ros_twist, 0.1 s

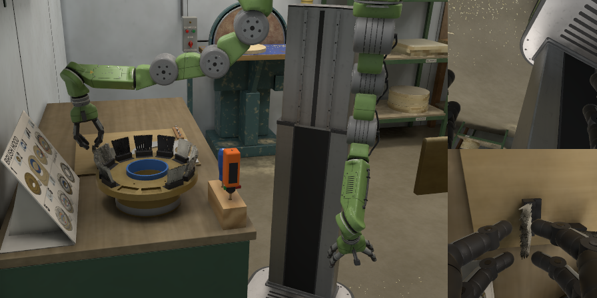R 320 -710 944, -9 11 -99, -64 75 14, 17, tips 18 -17 147, 18 16 146, -18 17 146, -18 -17 147. L 87 214 596, -53 0 -85, 36 -90 -23, 126, tips 18 74 147, 18 -74 147, -18 -74 147, -18 74 147. Base. Camera 1587 403 1577, -84 -39 -37, -43 90 2

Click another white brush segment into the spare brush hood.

right_twist: {linear: {x: -0.026, y: 0.015, z: -0.098}, angular: {x: 0.00, y: 0.00, z: 0.00}}
right_gripper: {position: 0.018}
right_thumb: {thumb_x: 0.000, thumb_y: 0.000, thumb_z: 0.000}
right_index: {index_x: 0.000, index_y: 0.000, index_z: 0.000}
right_middle: {middle_x: 0.000, middle_y: 0.000, middle_z: 0.000}
right_ring: {ring_x: 0.000, ring_y: 0.000, ring_z: 0.000}
left_twist: {linear: {x: 0.000, y: 0.000, z: 0.000}, angular: {x: 0.00, y: 0.00, z: 0.00}}
left_gripper: {position: 0.126}
left_thumb: {thumb_x: 0.000, thumb_y: 0.000, thumb_z: 0.000}
left_index: {index_x: 0.000, index_y: 0.000, index_z: 0.000}
left_middle: {middle_x: 0.000, middle_y: 0.000, middle_z: 0.000}
left_ring: {ring_x: 0.000, ring_y: 0.000, ring_z: 0.000}
cmd_vel: {linear: {x: 0.000, y: 0.000}, angular: {z: 0.00}}
